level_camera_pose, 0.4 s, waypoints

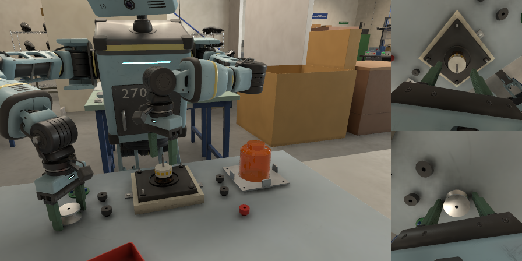R -311 391 540, 0 100 0, -28 0 -96, 71. L -94 294 664, 0 100 0, -74 0 67, 68. Base. Camera 404, 0 31 95, 100 1 0
R422598385500600500472500404071 L476573416500600500426500567068 B500500500

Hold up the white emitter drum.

R422590385500600500472500404071 L476583416
